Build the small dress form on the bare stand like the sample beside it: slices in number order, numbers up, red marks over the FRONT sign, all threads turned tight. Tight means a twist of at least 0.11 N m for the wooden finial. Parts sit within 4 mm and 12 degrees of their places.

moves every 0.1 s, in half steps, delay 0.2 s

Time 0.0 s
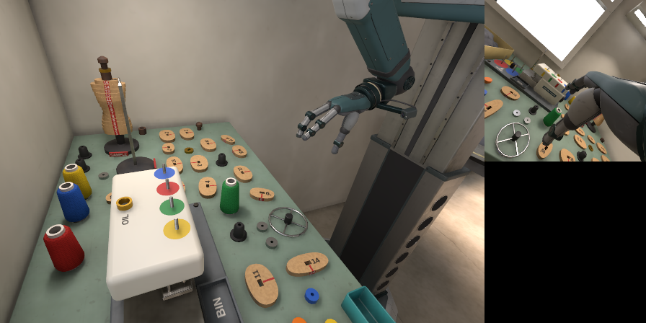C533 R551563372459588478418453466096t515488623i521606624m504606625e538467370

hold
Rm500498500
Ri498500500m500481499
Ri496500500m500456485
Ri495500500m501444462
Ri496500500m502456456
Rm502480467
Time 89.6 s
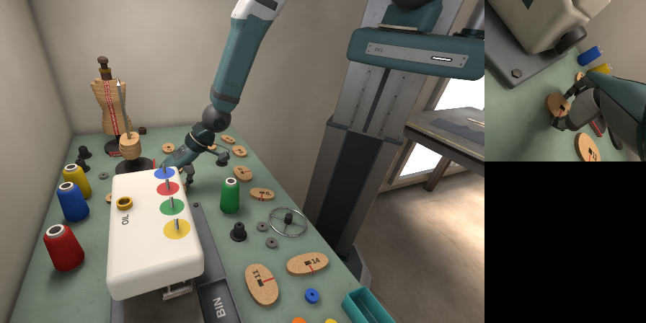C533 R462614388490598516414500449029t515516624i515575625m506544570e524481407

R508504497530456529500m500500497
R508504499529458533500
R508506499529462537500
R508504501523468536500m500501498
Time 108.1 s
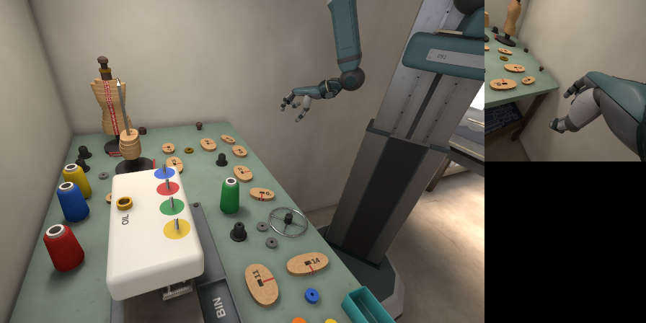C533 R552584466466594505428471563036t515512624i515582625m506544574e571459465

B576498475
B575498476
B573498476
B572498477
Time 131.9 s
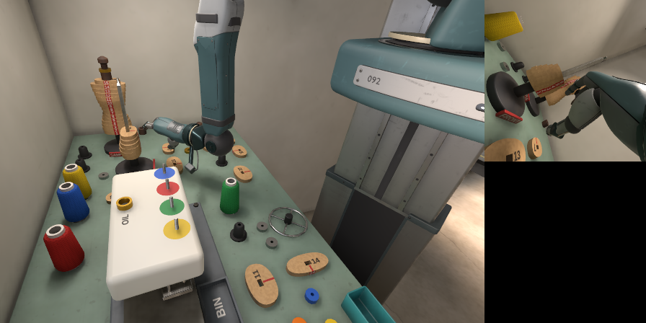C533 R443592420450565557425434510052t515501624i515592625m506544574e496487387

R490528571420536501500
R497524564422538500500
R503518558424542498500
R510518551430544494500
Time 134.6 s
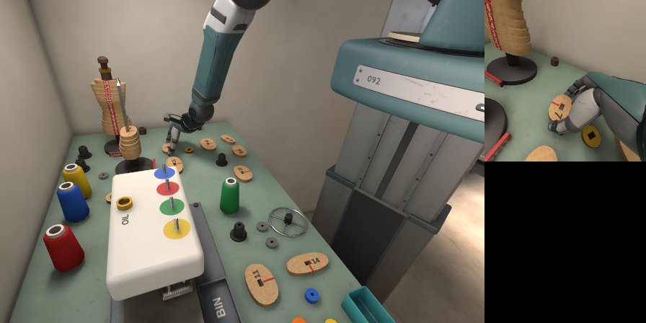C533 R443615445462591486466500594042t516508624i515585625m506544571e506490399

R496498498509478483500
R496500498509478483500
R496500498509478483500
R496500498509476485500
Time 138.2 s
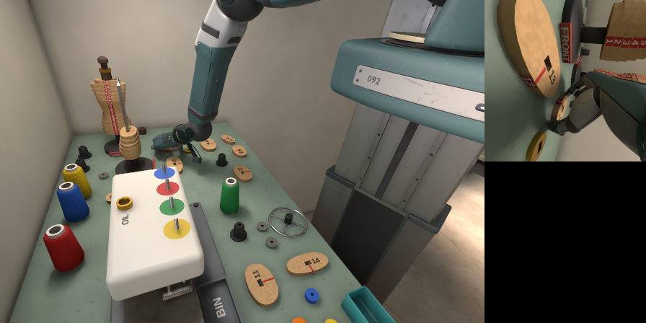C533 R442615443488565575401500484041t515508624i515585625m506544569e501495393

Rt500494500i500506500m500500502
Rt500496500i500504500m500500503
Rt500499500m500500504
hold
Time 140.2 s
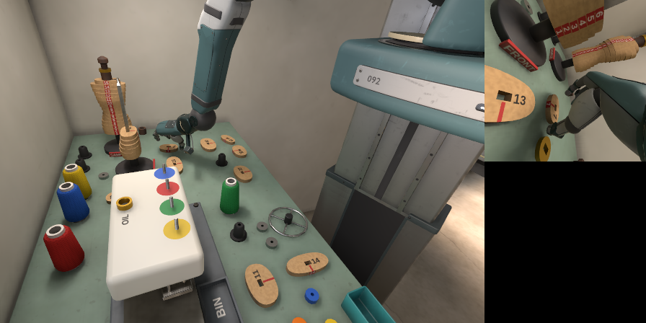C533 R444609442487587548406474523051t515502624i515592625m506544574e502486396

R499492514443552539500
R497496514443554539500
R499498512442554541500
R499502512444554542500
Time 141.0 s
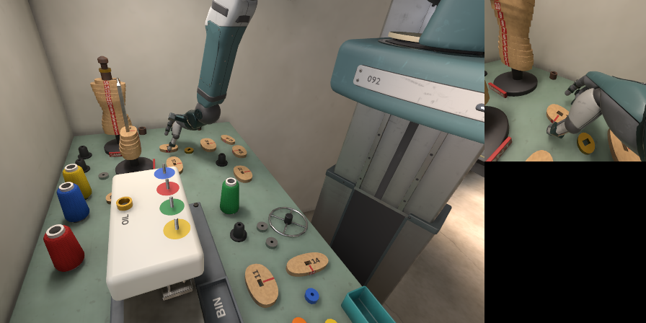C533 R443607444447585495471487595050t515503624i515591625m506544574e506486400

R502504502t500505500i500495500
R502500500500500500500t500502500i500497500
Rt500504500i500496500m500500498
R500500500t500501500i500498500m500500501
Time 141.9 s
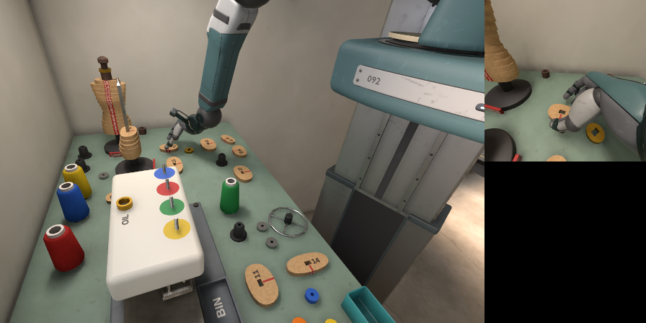C533 R443610445437577492487500599034t515513624i515579625m506544573e506489400

R500518500t500505500i500495500
Rt500504500i500495500
Rt500504500i500495500
Ri500495500
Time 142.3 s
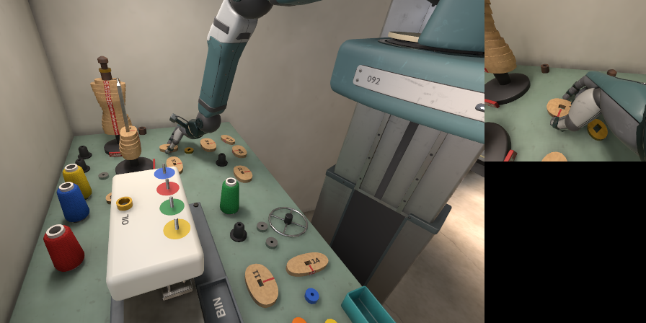C533 R443615445438578491486500599029t515516624i515576625m506544574e507494400

Rt500501500i500499500
Rt500505499i500495499m500500499
Rt500506499i501494499m500500497
R498500502501494490500t500507499i501493499
R496498502504484476500i501493499m500500497
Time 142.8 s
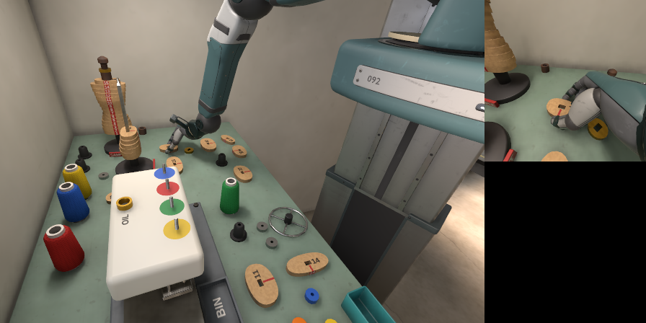C533 R443615445438578491486500599025t515518624i515573625m506544573e507494400

R494496501509472465500m500500497
R492496501513464459500m500500497
R492496499515458459500m500500497
R492496499517456461500
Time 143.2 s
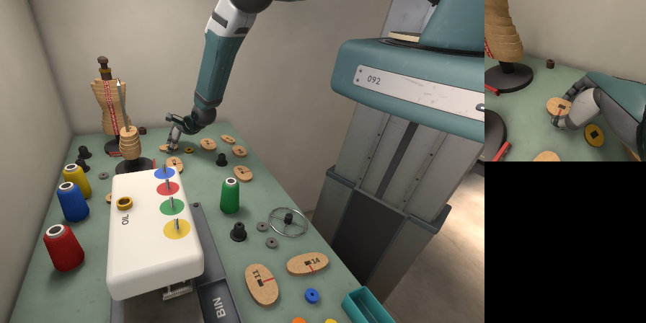C533 R442615446455588487472500596025t516519624i515572625m506544569e506492400

R492498497519452465500m500500497
R494498498521450468500
R494498496524450472500
R494500496526450474500
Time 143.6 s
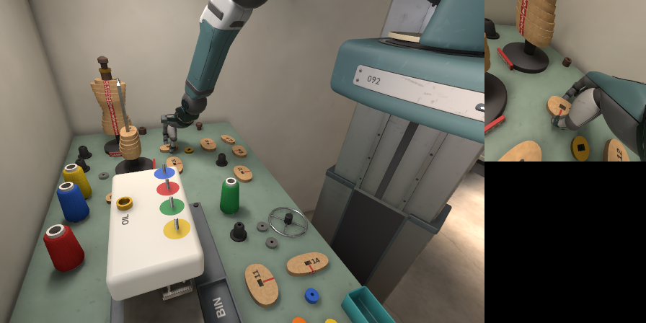C533 R442615445485598490442500581025t515519624i515572625m506544566e505489399

R495500494528450476500
R497500494530450478500
R499500492532450483500
R499502492535452485500
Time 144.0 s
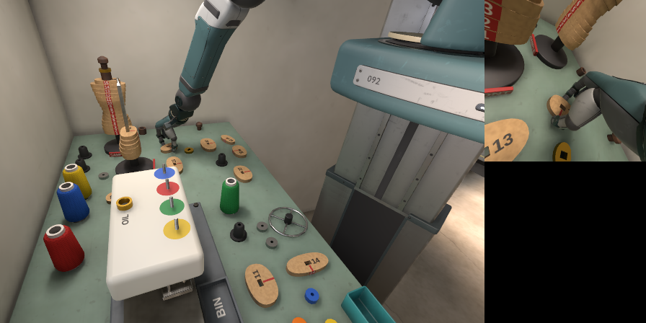C533 R442614445505600507416500555025t515519624i515572625m506544565e504489397

R501502492537452487500
R501504492541454489500
R503504492543456493500
R505506492547460496500
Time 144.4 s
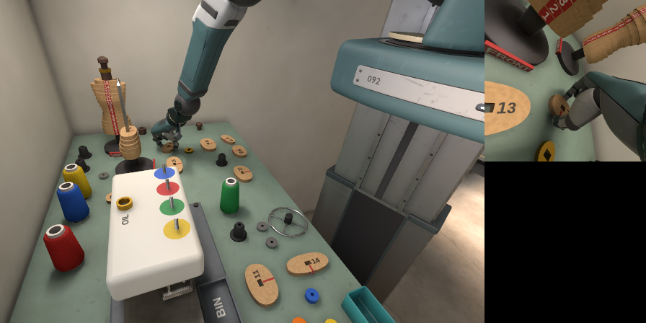C533 R442614445508593535402500522025t515519624i515572625m506544565e502489396

R505506492546464500500
R503506492542472501500
R502498496530482502500
R502486498514492501500
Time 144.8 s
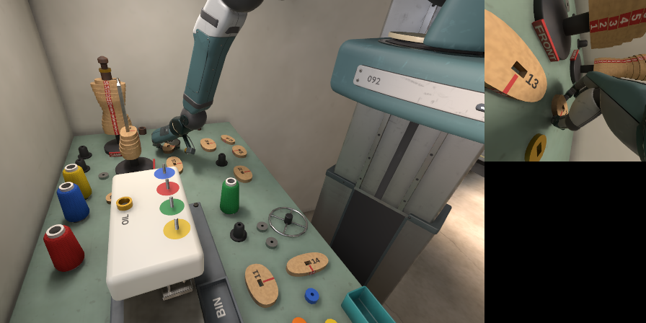C533 R442615444496577564400500494024t515519624i515572625m506544565e502491394

R500464496
R499436492
R496408482498498502500
R490386471496498502500
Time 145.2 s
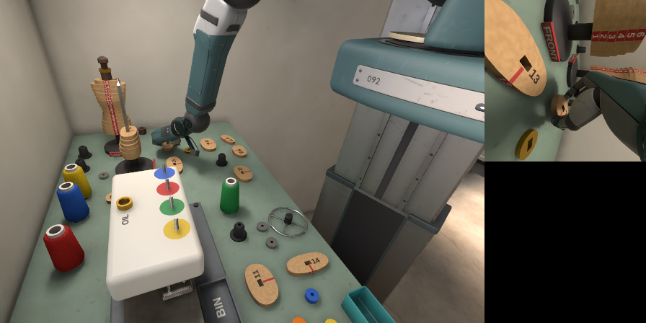C533 R442610444491570571401500488024t515519624i515572625m506544565e501490393

R489374465492500501500
R487368465490500503500
R487366467492500503500
R487366469492500503500
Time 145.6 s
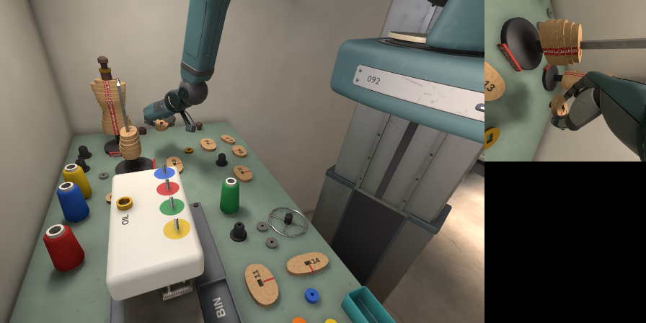C533 R440586437490573568401498487024t515519624i515572625m506544565e500467391

R485370463492498501500
R482374454494496500500
R471386439496490498500
R458404420499484494500
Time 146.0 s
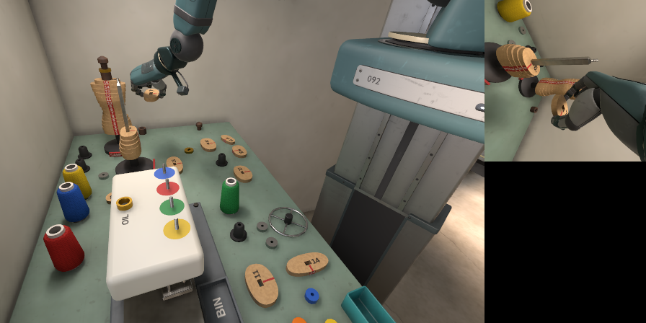C533 R436558429487576564401495486024t515519624i515572625m506544565e505442383

R455430416499480494500
R458456422500482494500t501507499m500501499
R470478445500486496500
R484492473
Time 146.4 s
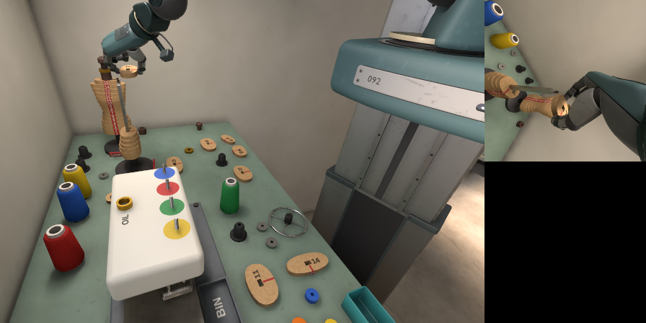C533 R428540414483577561403498475024t515519624i515572625m506544565e510427372

hold
hold
hold
R498512498504498502500
R496524500506496504500
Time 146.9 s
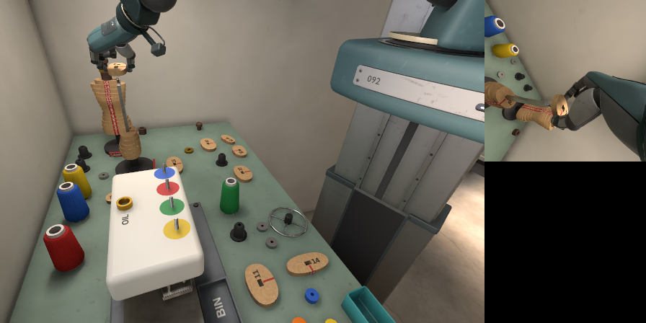C533 R425539409481577561404500470025t515519624i515572625m506545564e510425368

R496528500
R498526500502498502500
R500524500
R502524500
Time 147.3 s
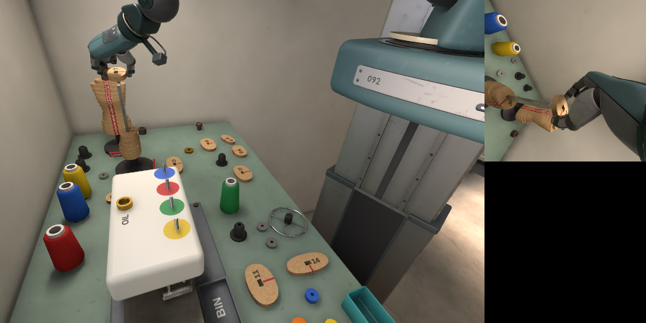C533 R425543409479575562405499469025t515519624i515572625m506545564e508428369

R502524500500500500500
R500528502
R500542500
R500560500
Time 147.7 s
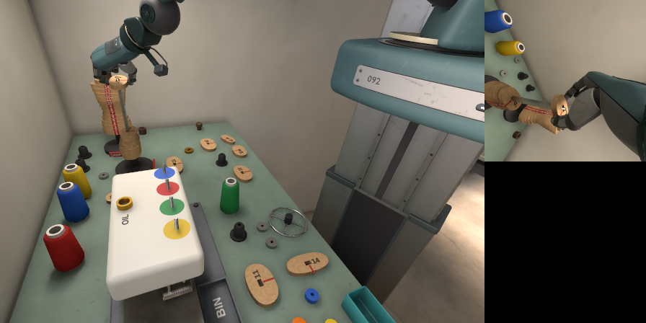C533 R425548409478575563405499469025t515519624i515572625m506545564e505431370

R500584500
R500602500
R498602500
R500590498
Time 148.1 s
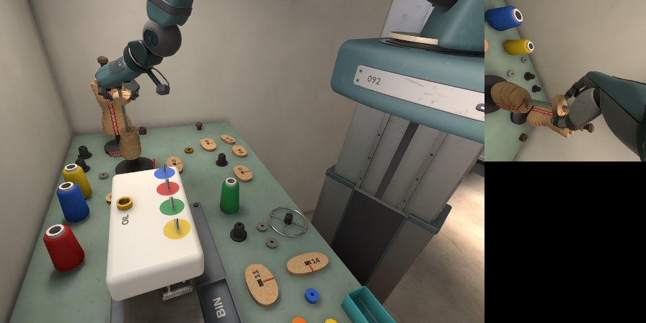C533 R425560409478575563405499469025t515519624i515572625m506545564e500440372

R500564498
R500538498t501505499i500495499
R500516498t500502500i500498500
Rt500499500i500501500
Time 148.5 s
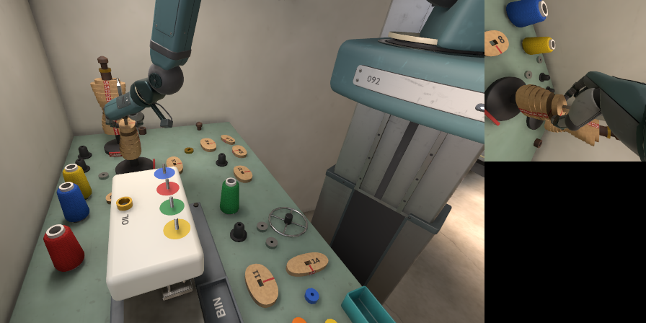C533 R425579409478575563405499469025t516519624i515572625m506545564e494456375

Rt500497500i500503500
Rt500495500i500505500
Rt500494500i500508500m500499504
R500500500t500497500i500506500m500500506
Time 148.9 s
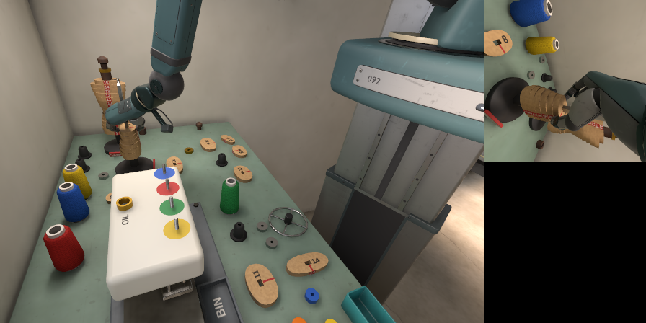C533 R425581409478575563405498469028t515517624i515574625m506545564e494458375

Ri500503500m500500506
Rm500500506
hold
Rm500499503
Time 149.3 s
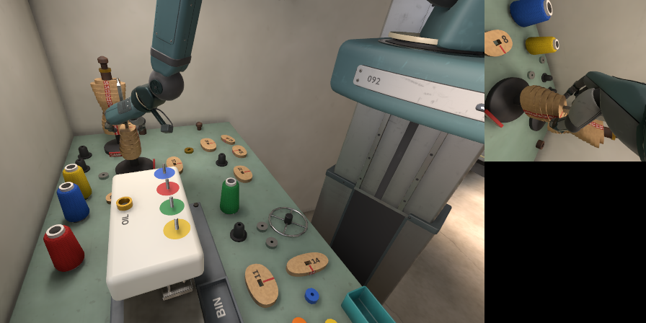C533 R425581409478575563405498469035t515513624i515581625m506544570e493458375

hold
hold
R503490490
R507480483498500502500
R508484479492504503500
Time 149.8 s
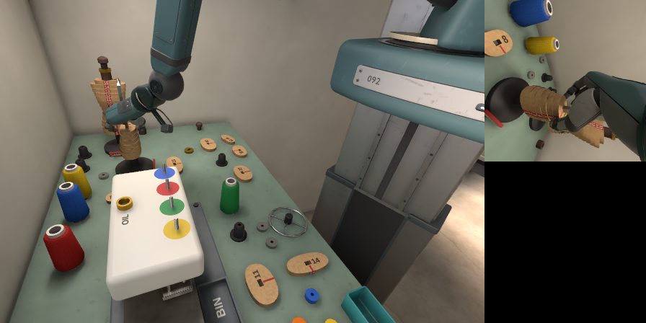C533 R425581409478575563405499469034t515513624i515580625m506543574e493458375

R506496478486508503500
R502506480482512504500
R501510482479514506500t500499500i500501500
R501514482475516506500
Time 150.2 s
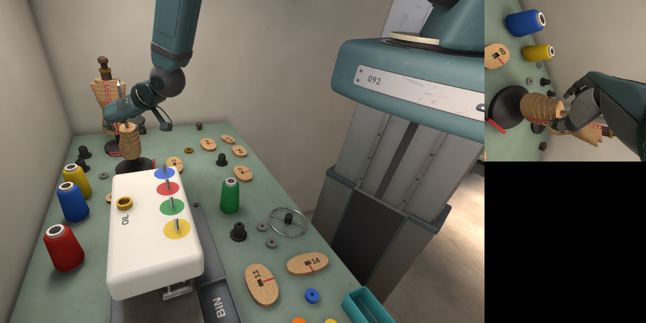C533 R426579404478579558404494472034t515513624i515580625m506543574e494454373

R502520478471520508500
R500530474461528511500
R499540468451536512500
R499548464443544513500
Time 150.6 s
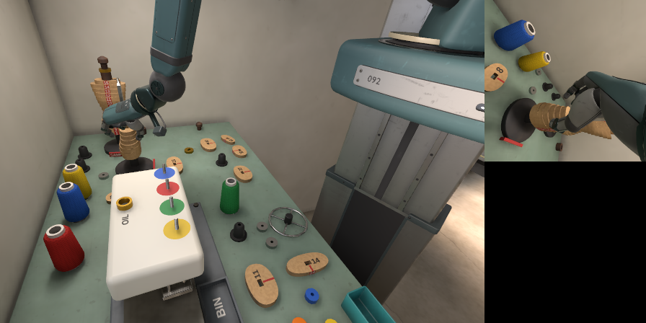C533 R426583399481587545402485488035t515512624i515581625m506543574e493456372

R501554462437548515500
R503558458435552515500
R504558454435552513500
R504554454437552511500
